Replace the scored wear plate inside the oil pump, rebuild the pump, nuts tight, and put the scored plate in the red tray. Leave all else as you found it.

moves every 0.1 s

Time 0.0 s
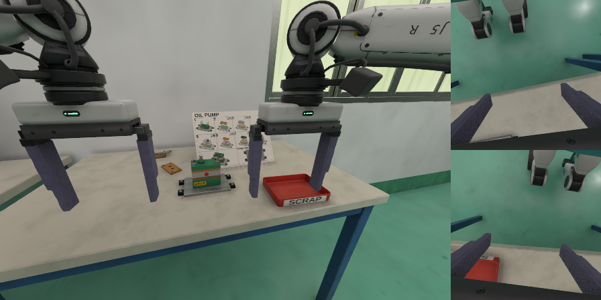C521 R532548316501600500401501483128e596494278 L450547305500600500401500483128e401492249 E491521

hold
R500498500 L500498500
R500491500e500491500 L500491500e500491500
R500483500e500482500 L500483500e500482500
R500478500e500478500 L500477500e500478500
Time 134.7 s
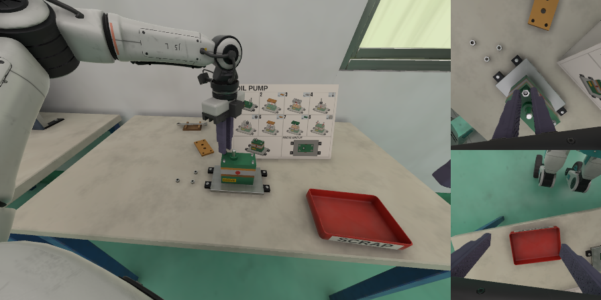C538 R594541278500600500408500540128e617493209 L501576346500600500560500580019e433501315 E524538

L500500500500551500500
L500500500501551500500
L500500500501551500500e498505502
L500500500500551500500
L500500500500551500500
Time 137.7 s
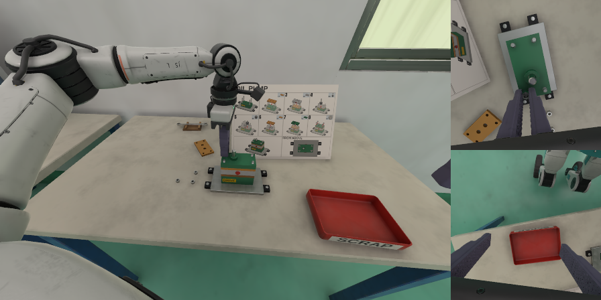C538 R594541278500600500408500540128e617494209 L500580346500600500494500400012e430514320 E524538

L501500500500445500500e502491497
L501500500500445500500
L500500500500446500500
L500500500500446500500
L500500501500446500500e502491496
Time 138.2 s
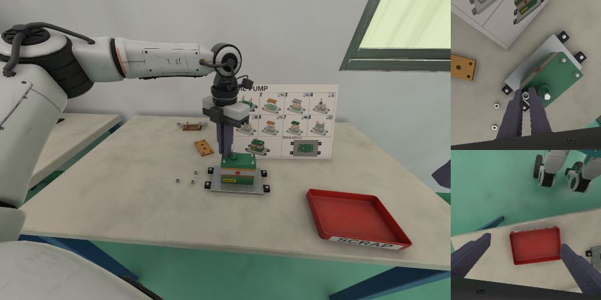C538 R594541278500600500408500540128e617494209 L500579346500600500583500445012e431510319 E524538

L500500501500446500500
L500500501500445500500
L500500501500445500500
L500500501500446500500
L500500501500446500500e502489495
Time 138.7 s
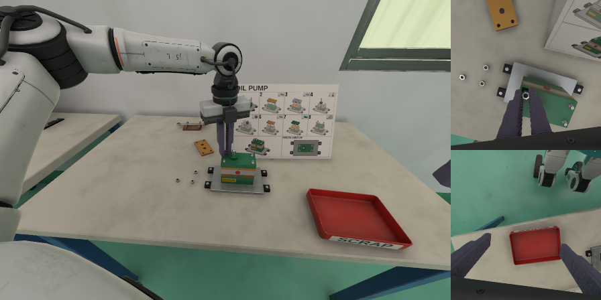C538 R594541278500600500408500540128e617493209 L501579346500600500589500545012e432505317 E524538

L500500501500446500500
L500500501500446500500
L500500500500449500510
L500500500500469500505
L500500500500490500500
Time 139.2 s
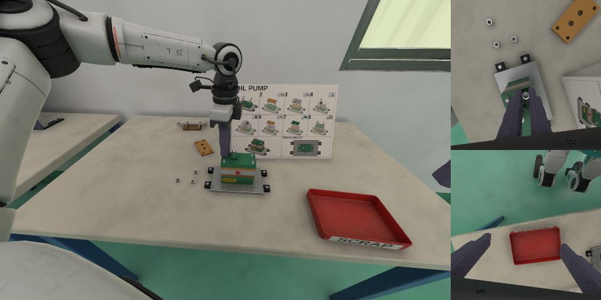C538 R594541278500600500408500540128e617493209 L501579346500600500521500598012e433501315 E524538

hold
hold
hold
L500499500500502500500
L500494500500511500500
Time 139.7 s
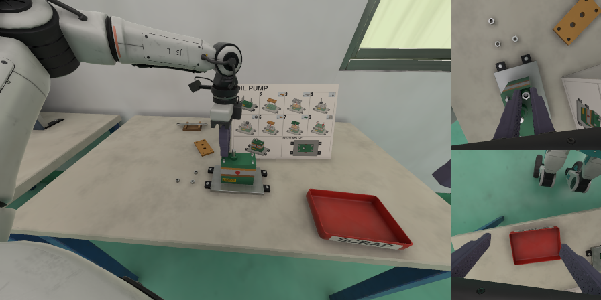C538 R594541278500600500408500540128e617493209 L501579346500600500521500598017e433500314 E524538

L500490500500523500504
L500493500500537500500
L499498500500547500500e498504502
L499500500500550500500
L500500500500551500500
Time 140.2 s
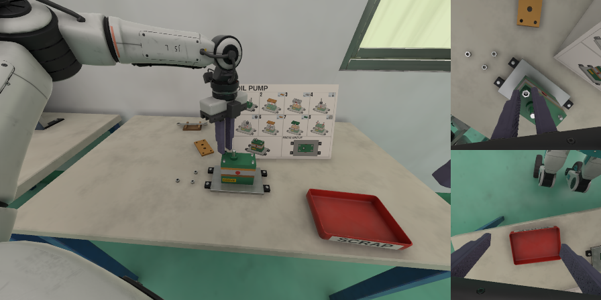C538 R594541278500600500408500540128e617493209 L500576346500600500580500559021e432503315 E524538

L500501500500551500500
L500500500501551500500
L500500500500551500500
L500500500500551500500
L501500501500551500500e498505502
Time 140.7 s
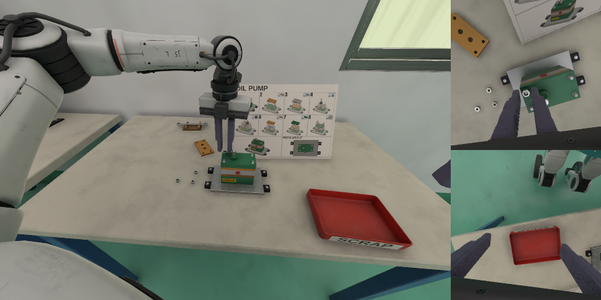C538 R594541278500600500408500540128e617494209 L500576346500600500594500466021e431508318 E524538

L500500500500551500500
L500500500500551500500
L500501500500551500500
L500500500500550500500
L500500500500550500500e499504501
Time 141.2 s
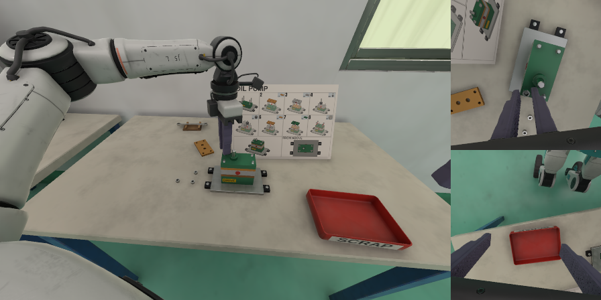C538 R594542278500600500408500540128e617494209 L500577346500600500524500403021e430512319 E524538

L500500500500551500500
L500500500500551500500
L500500500500551500500
L500501500500551500500
L500506500500554500500e500506502
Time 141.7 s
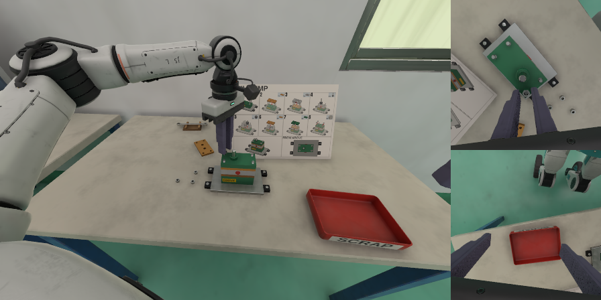C538 R594541278500600500408500540128e617494209 L501576346501600500432500426021e430516320 E524538

L500510500500552500479e500506502
L500507500500532501500
L500503500500511500500
hold
L500500500
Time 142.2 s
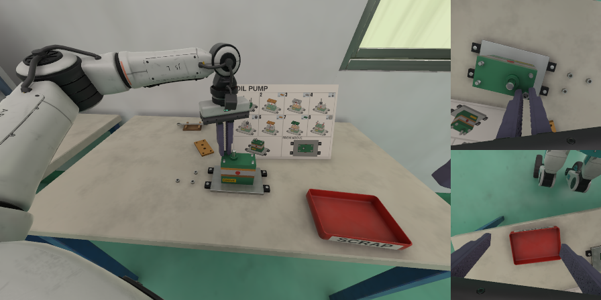C538 R594541278500600500408500540128e617494209 L501579346501600500405501469012e430518321 E524538

hold
hold
hold
L500500500500477500500
L500500500500453500500
L500500500500446500500
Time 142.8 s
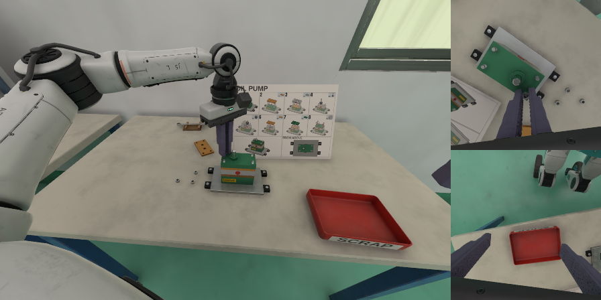C538 R594541278500600500408500540128e617494209 L500579346500600500429500430012e430517321 E524538

L500500500500446500500e502492498
L500500500499446500500
L501500500500446500500
L501500500500446500500
L501500500500446500500e501492497
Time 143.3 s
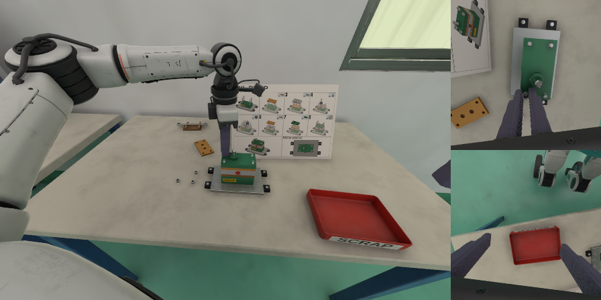C538 R594541278500600500408500540128e617494209 L501579346500600500515500401012e430514320 E524538

L500500500500445500500
L500500500500445500500
L500500500500446500500
L500500501500446500500e501491497
L500500501500446500500
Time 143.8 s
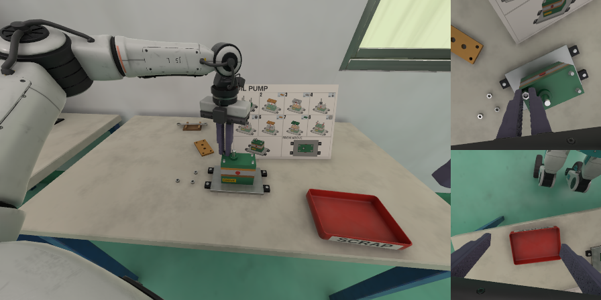C538 R594541278500600500408500540128e617494209 L500579346500600500596500473012e431510318 E524538

L500500501500446500500
L500500501500445500500
L500500501500445500500e503490495
L500500501500446500500
L500500501500446500500
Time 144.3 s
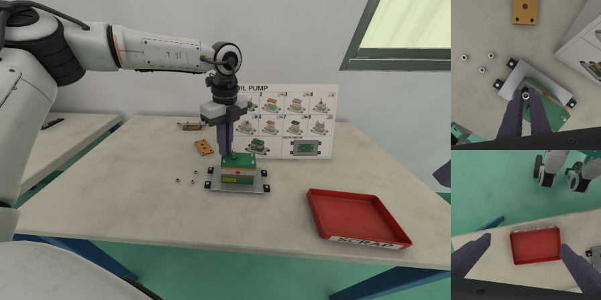C538 R594541278500600500408500540128e617493209 L501579346500600500571500570012e432504316 E524538

L500500501500446500500
L500500500500450500510
L500500500500469500505
L500500500500489500500
hold
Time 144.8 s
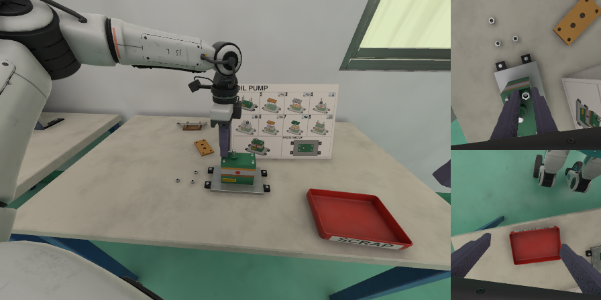C538 R594541278500600500408500540128e617493209 L501579346500600500519500598022e433501315 E524538

hold
hold
L500499500500502500500
L500494500500512500500
L499491500500524500504
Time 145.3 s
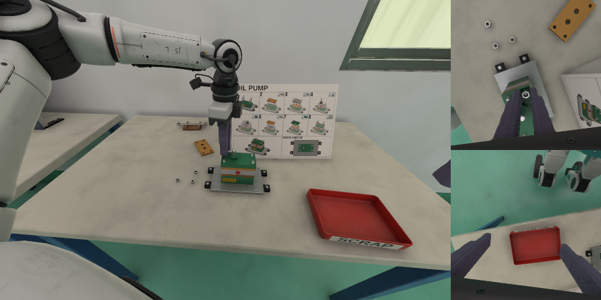C538 R594541278500600500408500540128e617493209 L501577346500600500532500595017e433501315 E524538

L499494500500537500500e499501501
L500498500500546501500
L501500500500550501500
L500500500500551500500
L500500500500551499500
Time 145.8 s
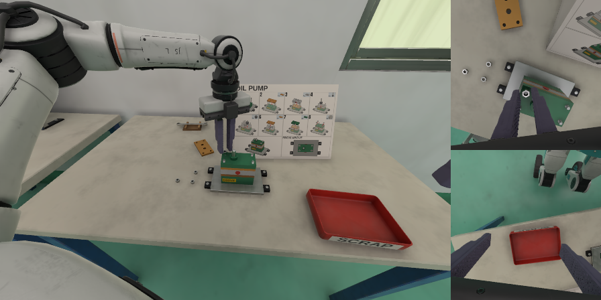C538 R594541278500600500408500540128e617494209 L500576346500600500594500534021e432505316 E524538

L500500500500551499500
L500500500500551500500
L500500500501551500500e499504502
L500501500500551500500
L500500500500551500500
